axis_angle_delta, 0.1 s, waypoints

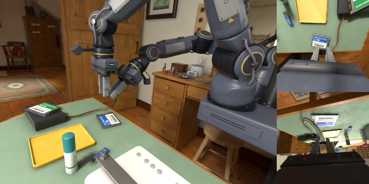R 330 491 102, 0 75 -66, -100 0 0, 23. L 330 520 115, 0 0 -100, 100 0 0, 23. Camera -132 727 294, 74 -58 -33, -60 -80 7

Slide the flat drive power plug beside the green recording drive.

right position: 0.0 0.0 -0.1; rotation: -0.79 -0.61 0.07 0.5; gripper: 0.0
left position: 0.0 0.0 0.0; rotation: -0.43 0.01 0.90 0.6; gripper: 3.6
